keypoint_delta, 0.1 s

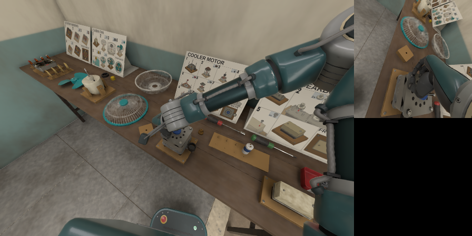R -55 448 290, 13 99 1, -63 7 77, 0, tips 17 36 106, 18 57 108, 7 45 62, -10 43 56, -22 42 51. Base. Camera 564, 0 76 65, 100 0 0

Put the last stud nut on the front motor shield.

R501502497494501492508499509t501509495i503487492m500500500r500500500l501500500 B500500500
